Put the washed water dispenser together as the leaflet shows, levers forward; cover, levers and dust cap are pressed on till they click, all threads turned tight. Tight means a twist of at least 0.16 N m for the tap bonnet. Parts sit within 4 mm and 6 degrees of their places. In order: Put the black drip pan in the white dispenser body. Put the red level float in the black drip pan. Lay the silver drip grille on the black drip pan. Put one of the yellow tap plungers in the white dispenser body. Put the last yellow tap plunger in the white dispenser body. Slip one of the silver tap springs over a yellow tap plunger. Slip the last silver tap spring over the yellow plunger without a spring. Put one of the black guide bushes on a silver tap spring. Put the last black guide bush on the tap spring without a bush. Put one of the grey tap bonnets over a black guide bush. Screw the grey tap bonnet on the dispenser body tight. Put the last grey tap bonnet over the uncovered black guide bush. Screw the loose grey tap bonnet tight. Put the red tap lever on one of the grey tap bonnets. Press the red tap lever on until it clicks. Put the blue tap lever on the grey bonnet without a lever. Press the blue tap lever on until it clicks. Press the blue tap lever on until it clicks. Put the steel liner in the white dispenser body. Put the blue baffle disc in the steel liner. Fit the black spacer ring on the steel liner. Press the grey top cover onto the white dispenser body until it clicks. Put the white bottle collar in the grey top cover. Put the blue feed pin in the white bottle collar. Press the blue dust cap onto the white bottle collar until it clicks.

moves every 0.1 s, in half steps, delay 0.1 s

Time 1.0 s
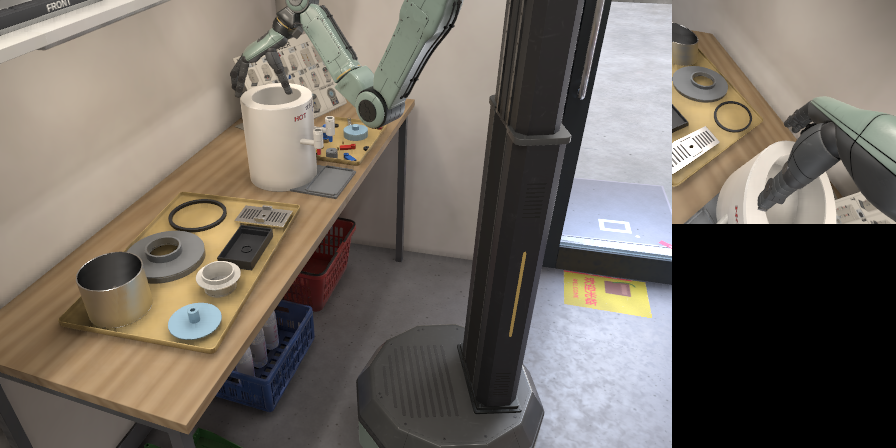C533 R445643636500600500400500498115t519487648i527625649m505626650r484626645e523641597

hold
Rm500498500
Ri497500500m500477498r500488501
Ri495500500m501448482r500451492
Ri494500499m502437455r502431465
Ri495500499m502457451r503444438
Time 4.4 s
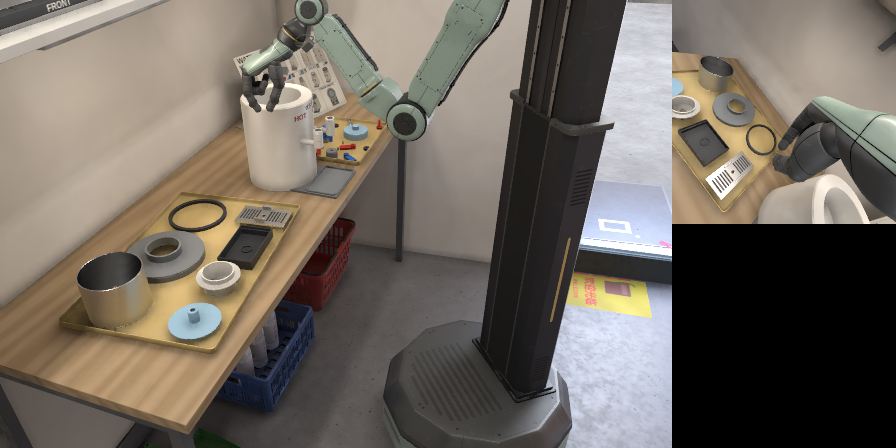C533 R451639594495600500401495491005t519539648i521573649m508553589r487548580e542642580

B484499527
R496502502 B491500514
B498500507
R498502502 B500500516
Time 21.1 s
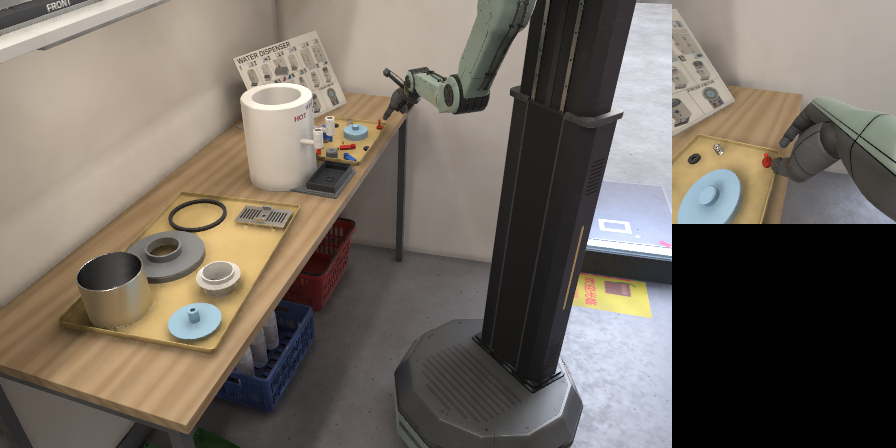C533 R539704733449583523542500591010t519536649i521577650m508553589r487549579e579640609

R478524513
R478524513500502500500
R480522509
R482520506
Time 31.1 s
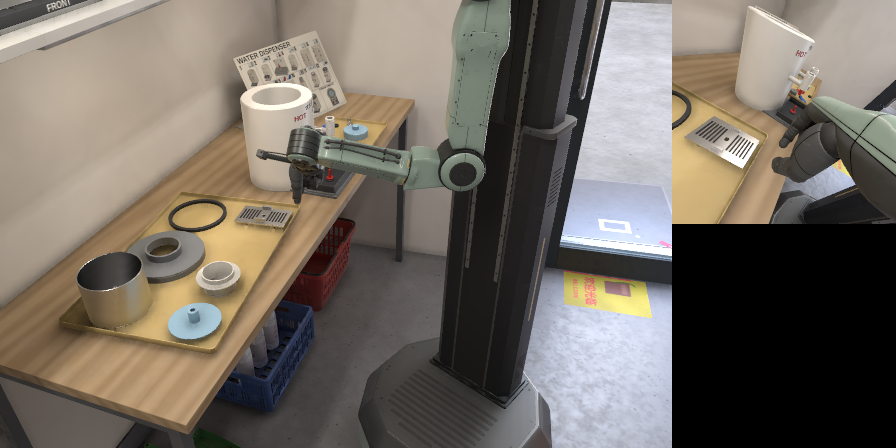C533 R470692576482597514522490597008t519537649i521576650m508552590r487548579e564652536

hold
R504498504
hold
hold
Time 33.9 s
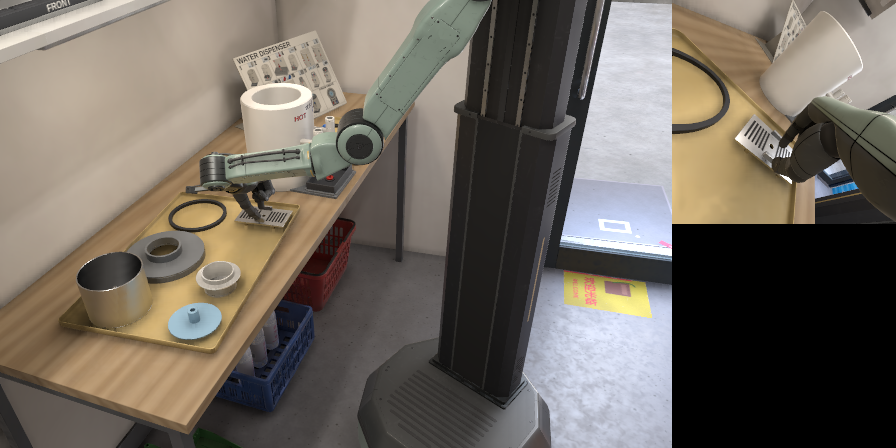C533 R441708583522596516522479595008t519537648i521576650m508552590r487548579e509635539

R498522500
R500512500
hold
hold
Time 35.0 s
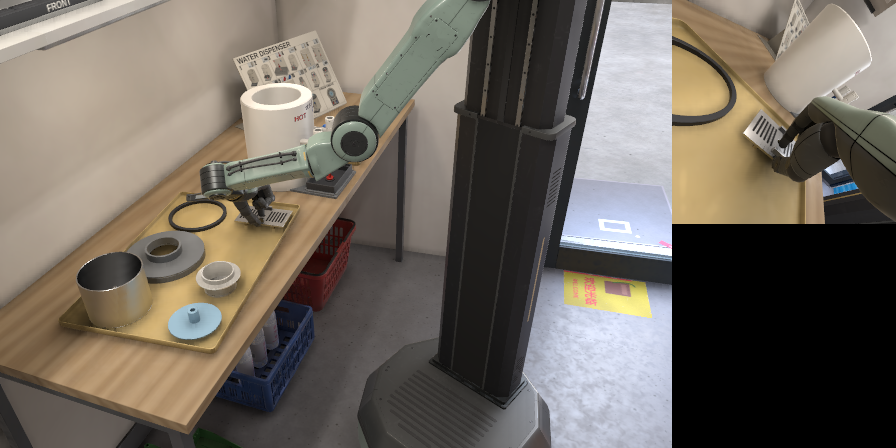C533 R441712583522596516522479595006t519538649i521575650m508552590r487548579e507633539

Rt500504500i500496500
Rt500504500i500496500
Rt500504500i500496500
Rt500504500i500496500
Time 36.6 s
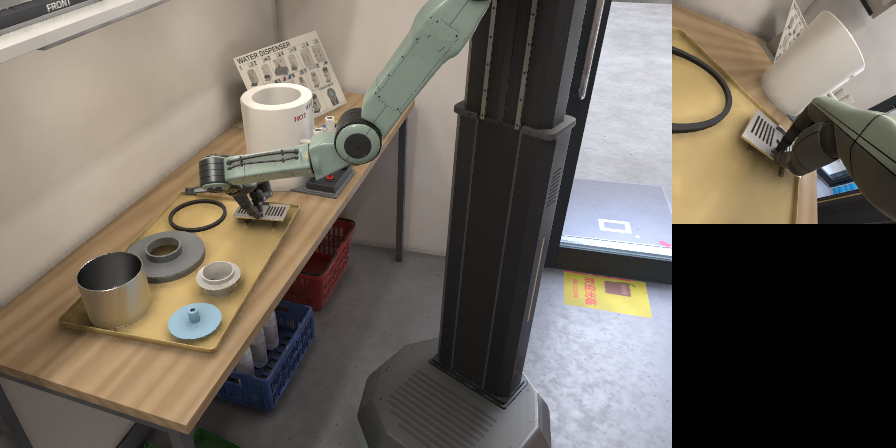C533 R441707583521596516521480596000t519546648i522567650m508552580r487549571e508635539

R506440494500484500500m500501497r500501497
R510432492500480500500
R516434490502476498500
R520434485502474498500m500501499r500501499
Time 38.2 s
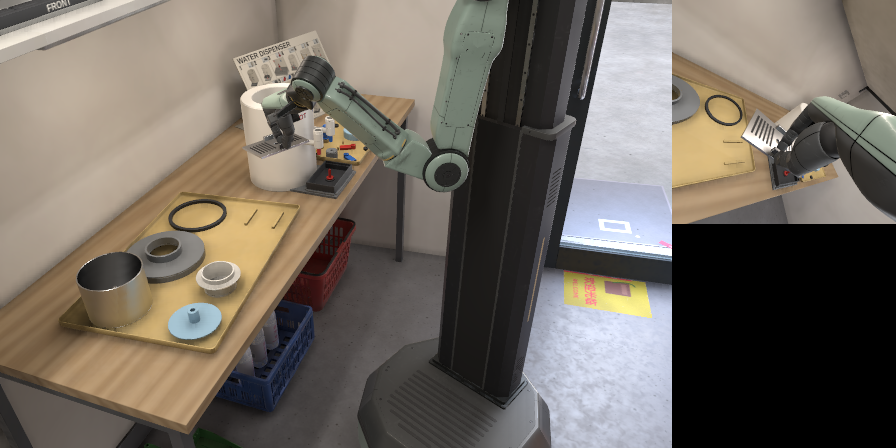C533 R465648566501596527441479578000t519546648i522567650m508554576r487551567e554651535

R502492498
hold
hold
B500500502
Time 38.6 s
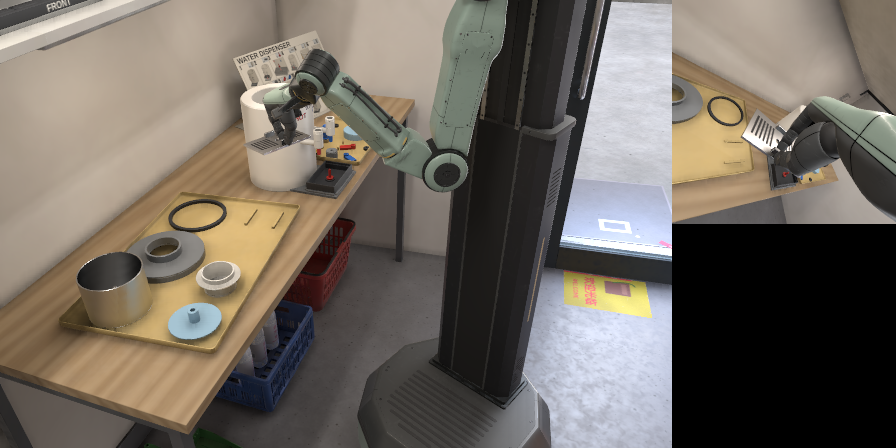C533 R466645565501596527438479576000t519546648i522567650m508554576r487551567e553651535

R500500500 B500500511
B500500523
R500500498 B500500535
B500500545
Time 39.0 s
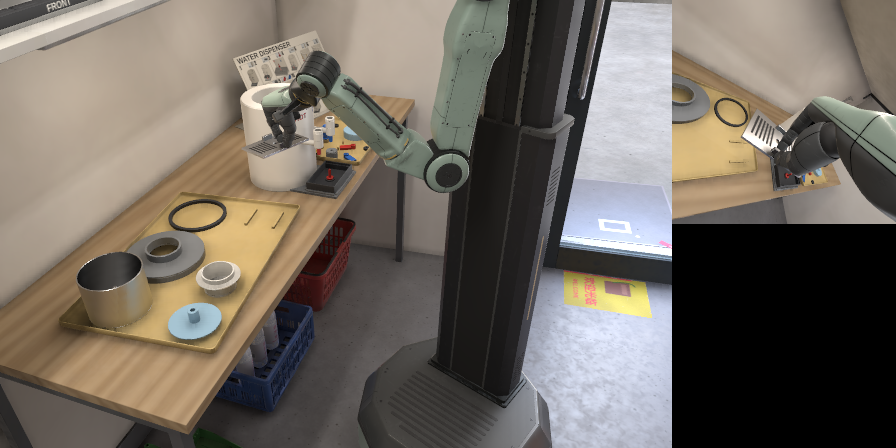C533 R465646559499596526435480573000t519547648i522567650m508554576r487551567e554651534

B500500553
B500500557
R500500498 B500500558
B500500556
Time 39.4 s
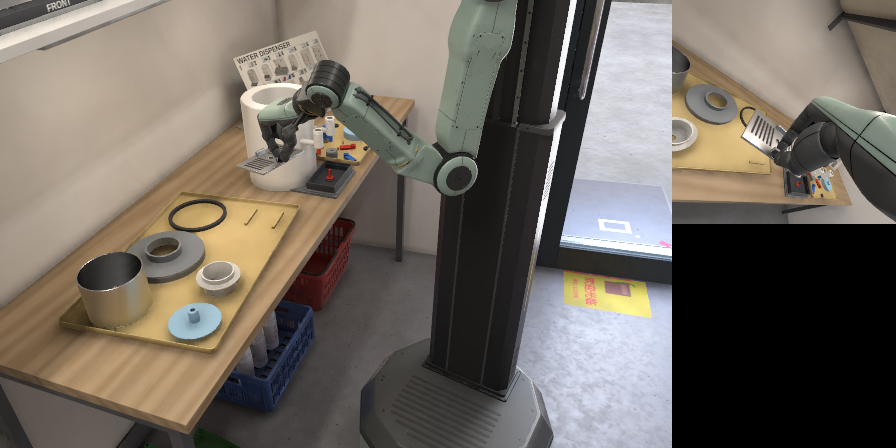C533 R466646540495596526424479561000t519547648i522567650m508554576r487551567e557651530

B500500552
Rt503508498 B500500545
B500500535
R500498502 B500500524
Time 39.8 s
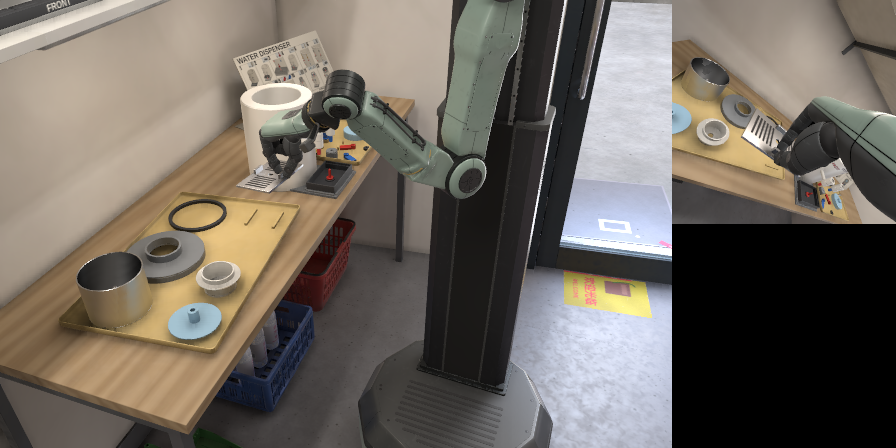C533 R468646524492596525416479550000t519547648i522567650m508554576r487551567e560651527

B500500512
B497500502
R500500502 B492500498
B485500497
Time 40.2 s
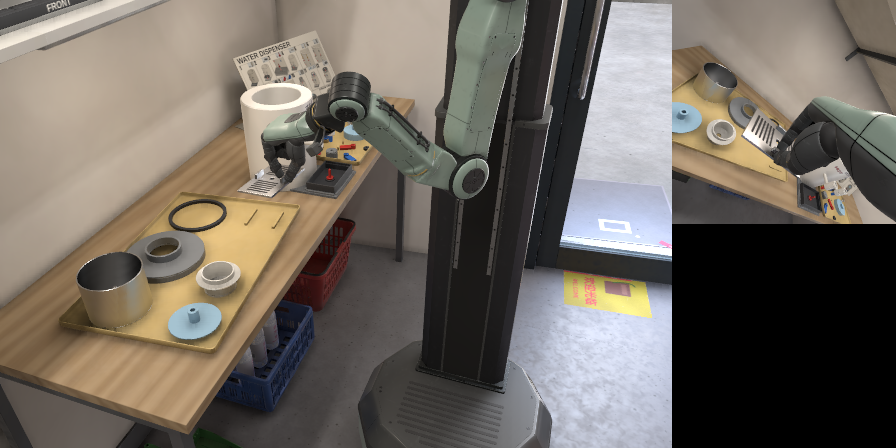C533 R469646520490596525414479546000t520547649i522567650m508554576r487551567e561651526

B478500496
B472500495
B465500493
B459500492
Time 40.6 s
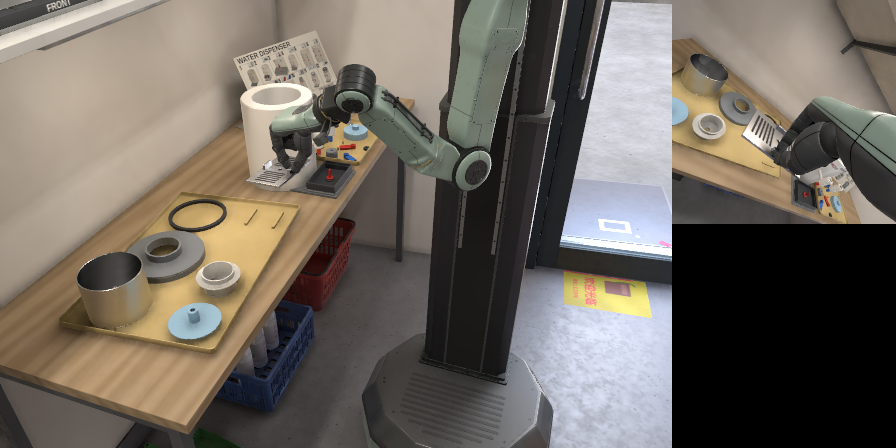C533 R473646532491596525414479547000t520547649i522567650m508554576r487551567e565651535

B454500492
B450500491
B446501490
B443501489
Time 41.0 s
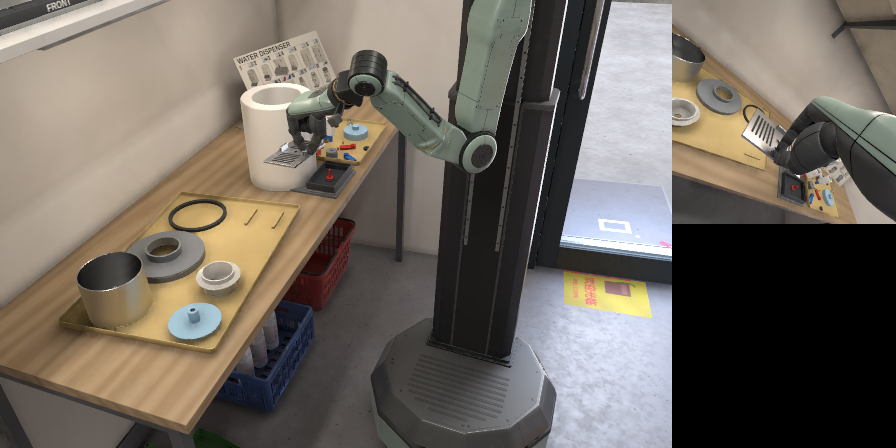C533 R481646554491596525416479550000t520547649i522567650m508554576r487551567e572651554

B440501491
B439501491
B438501490
B438501490
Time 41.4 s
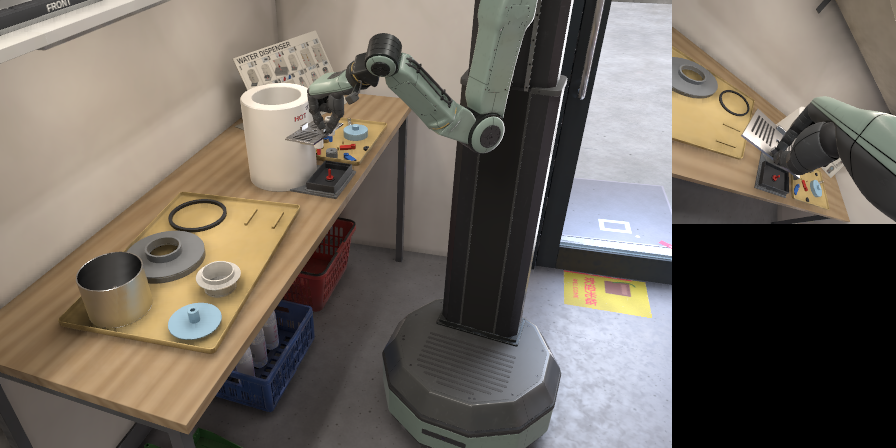C533 R491646583492596525417480552000t520547649i522567650m508554576r487551567e582651579

B438501490
B440501490
B443500491
B446500491
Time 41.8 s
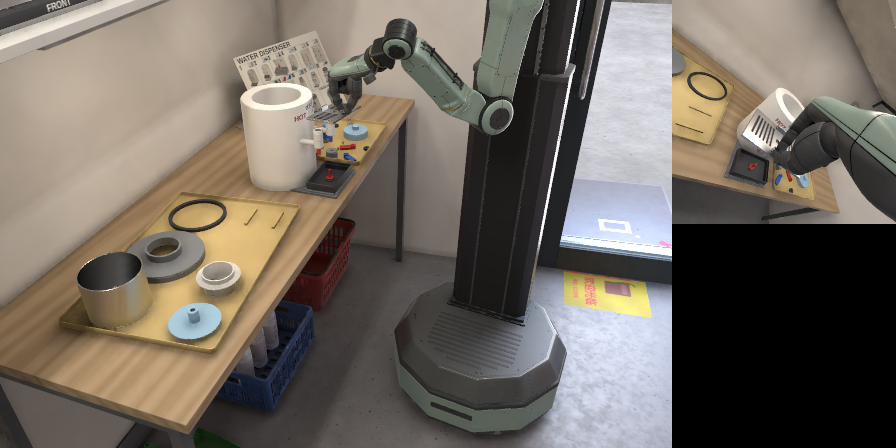C533 R503646611493596526419480555000t520547649i522567650m508554576r487551567e593651604

B450500490
B455500491
B460500493
B465500493
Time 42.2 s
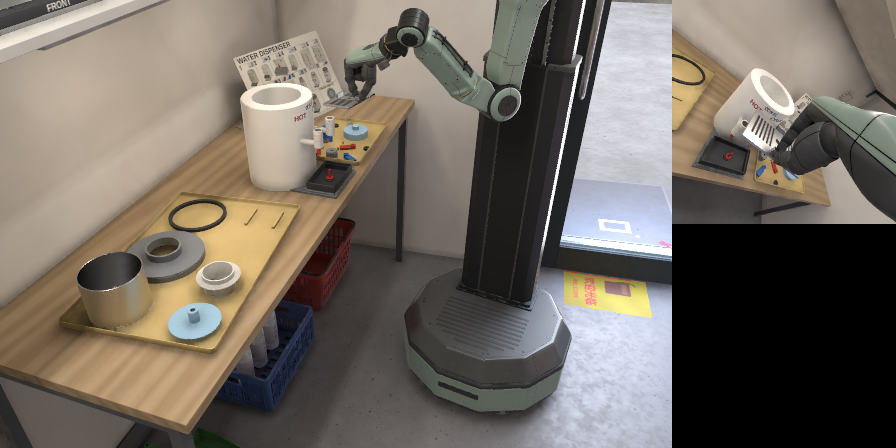C533 R513645633494596526421480557000t520547649i522567650m508554576r487551567e604651625

B471500494
B478500496
B486500498
B493500499
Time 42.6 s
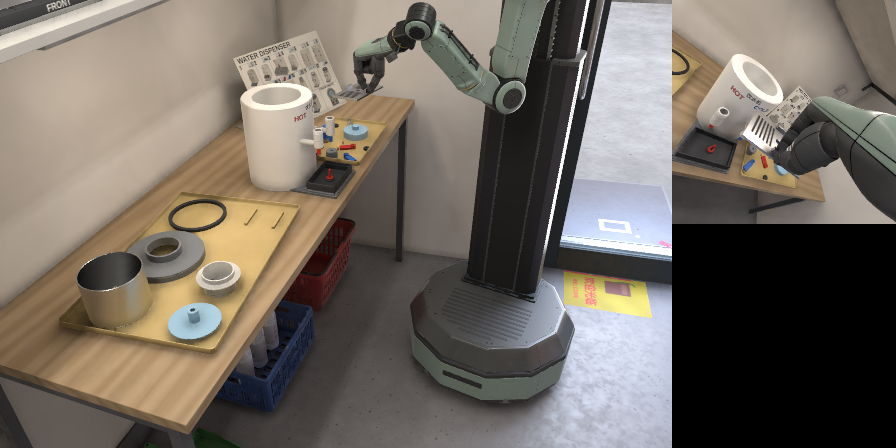C533 R518645645494596526421480558000t520547649i522567650m508554576r487551567e610651636

hold
hold
hold
hold
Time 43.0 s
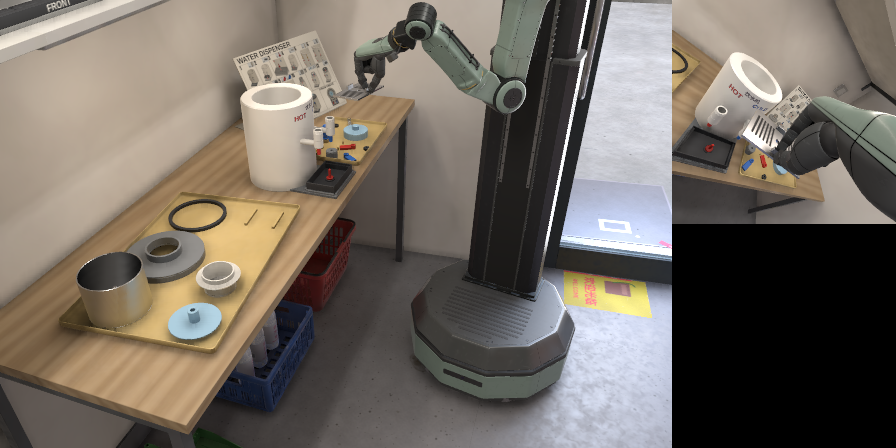C533 R518646645494596526421479558000t520547649i522567650m508554576r487551567e611651638

hold
R496528496500498500500
R492558490500494500500
R498580482500490500500t501508497
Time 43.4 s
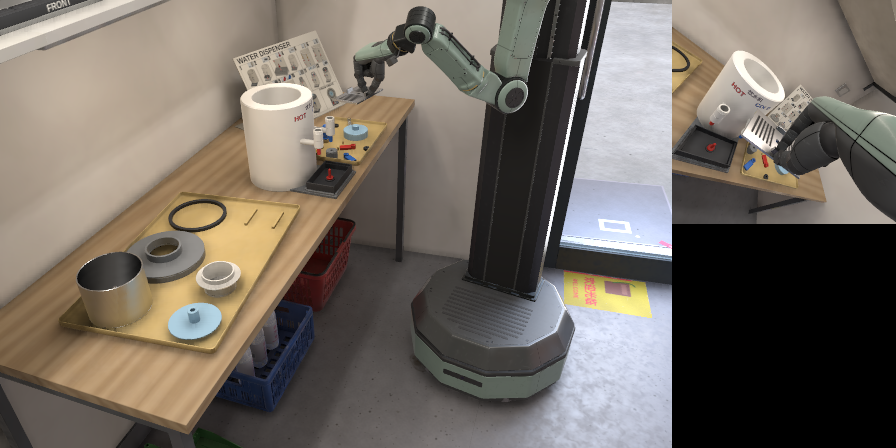C533 R518650645494596526421480557000t520547649i522567650m508554576r487551567e612651638

R503596474500488502500
R501606470500484502500
R491608470500482500500
R473606477500480500500
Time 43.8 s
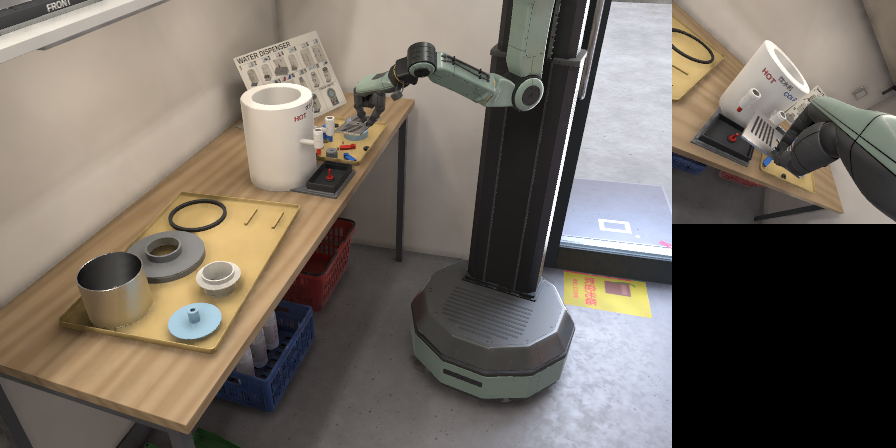C533 R517672639492596526415480549000t519547648i522567650m508554576r487551567e624652643

R456600487498480502500
R440586498498482502500
R432570506498486502500
R436550510498488502500
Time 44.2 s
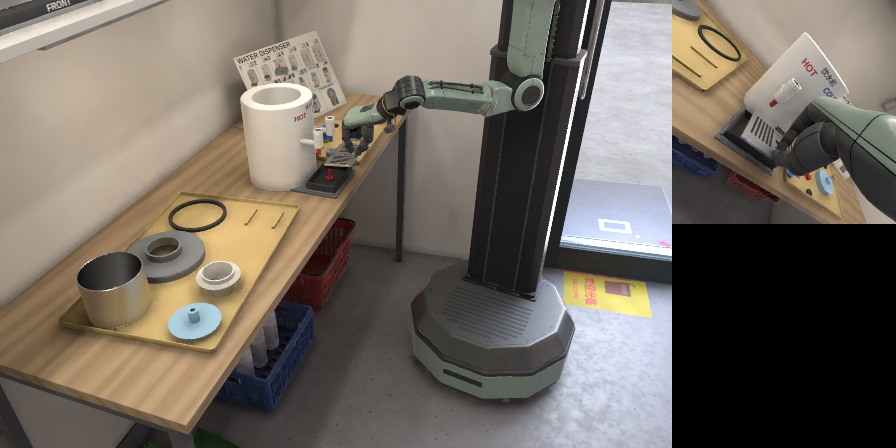C533 R506692637489596524409480537000t519547648i522567650m508554576r487551567e624652643

R448536509500492502500
R468528507500496504500
R486522502
R496512502500498502500
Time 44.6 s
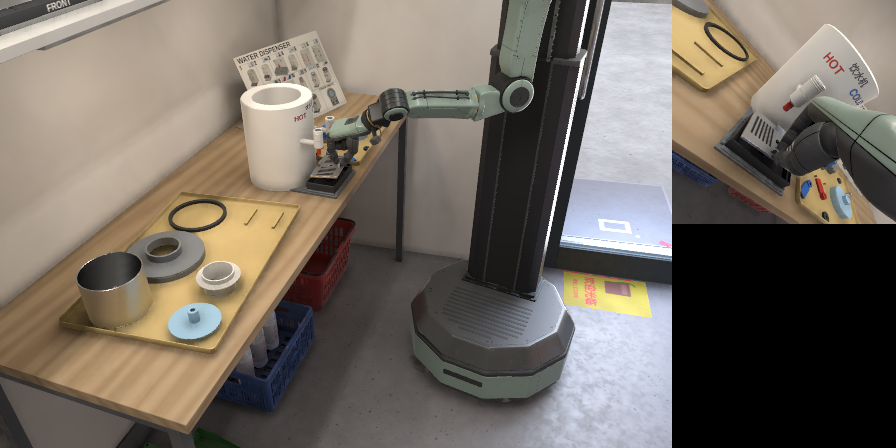C533 R497700639488596524408480533000t519547648i522567650m508554576r487551567e617652641

hold
R500498500
hold
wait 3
R498500500500504500500
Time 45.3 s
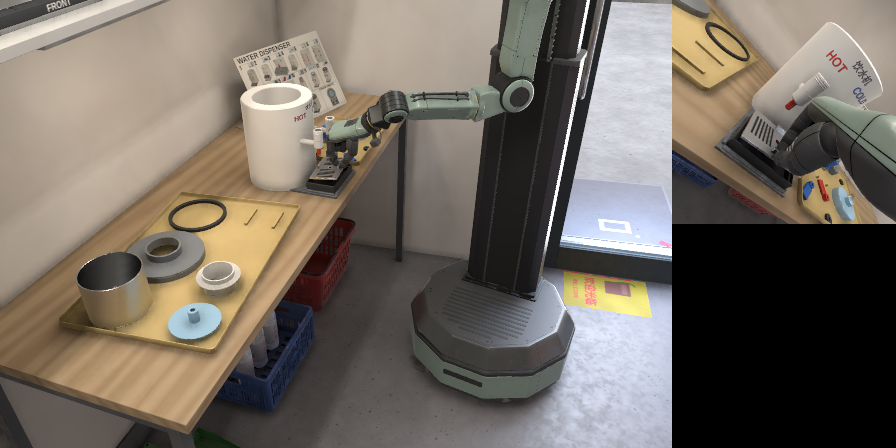C533 R496702639487596524408480532000t519547648i522567650m508554576r487551567e617652641

R496500500502514500500
R496502500504516500500
R496506498504510500500
R498508500502506500500
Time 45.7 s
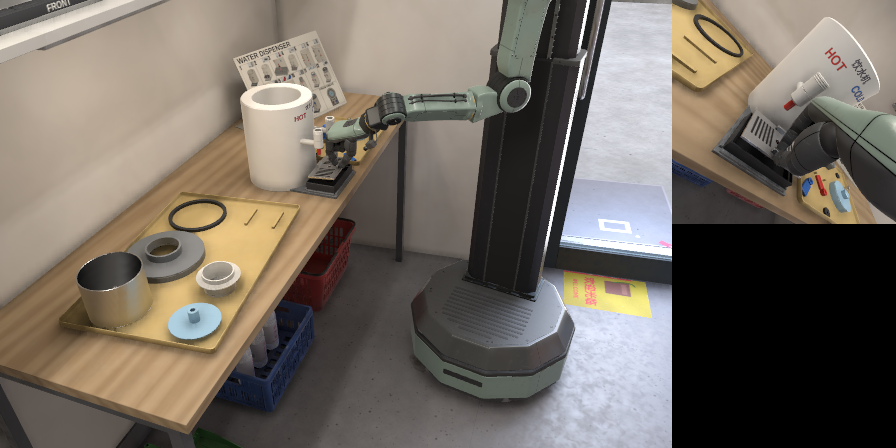C533 R496702639489596526410479539000t519547648i522567650m508554576r487551567e614651640

R500508500
R502508500
R504508498
R504510498
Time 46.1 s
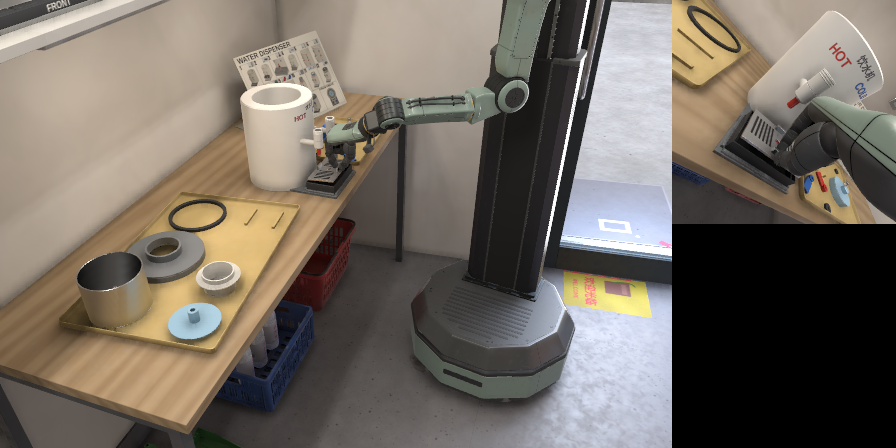C533 R496704639490596527411479541000t519547648i522567650m508554576r487551567e613651639

R500510500
R498508500
R496506500
R498504500
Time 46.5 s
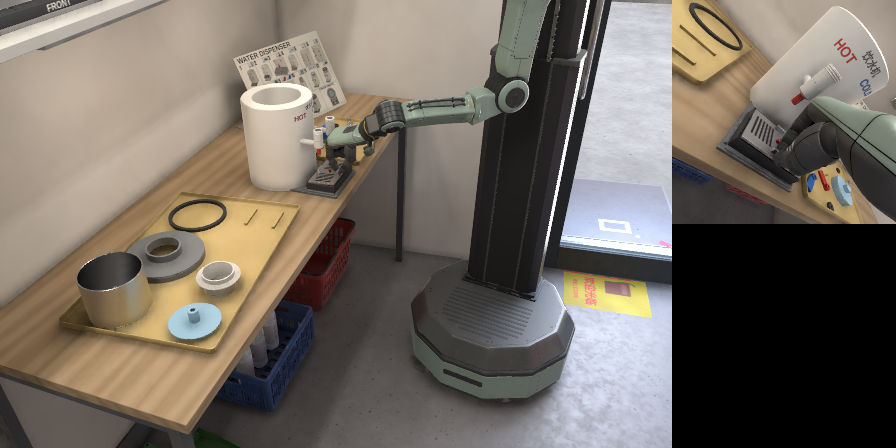C533 R496706639490596527411479541000t519547648i522567650m508554576r487551567e613651639

R500502502
hold
R500500500
hold
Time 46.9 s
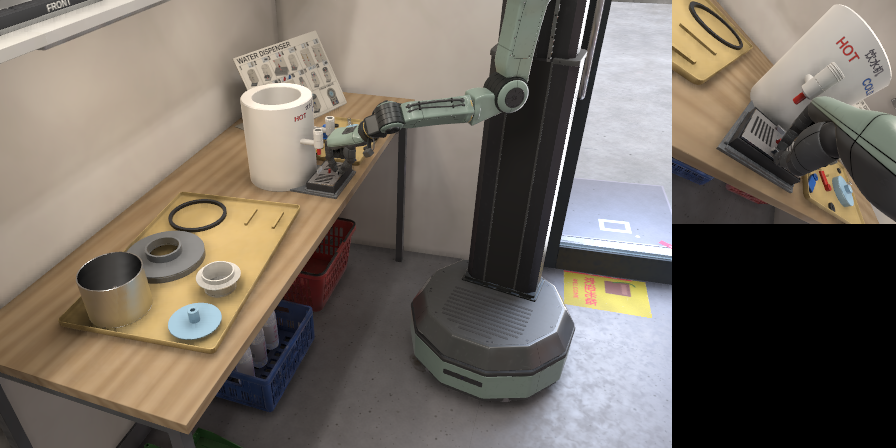C533 R495707639490596527411479541000t519547648i522567650m508554576r487551567e613651639

Rt501504499i500496499
Rt500501500i500501500
Rt500499500
hold
Rt500499500i500501500
Rt500499500
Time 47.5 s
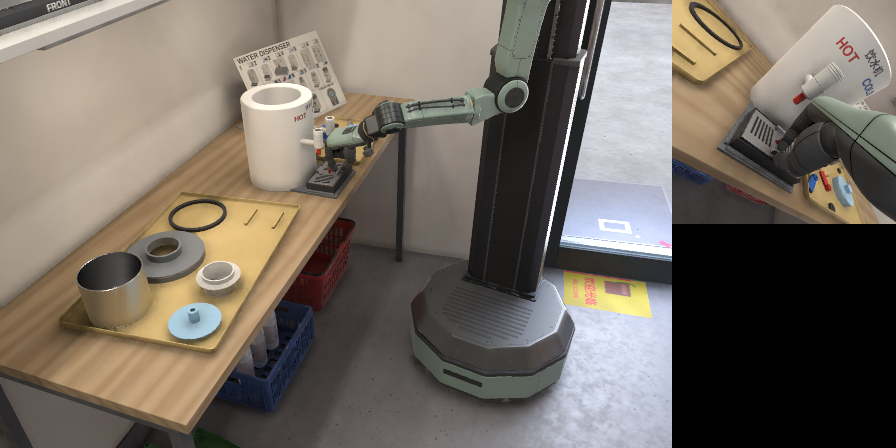C533 R495707639490596527411479541000t519545648i522568650m508554576r487551567e613651639

Rt500494500i499505500m500500501r500500501
Rt500491500i499506500m500501504r500498506
Rt501490500m500498508r500497508
Rt500496500i499503500m500499505r500497508
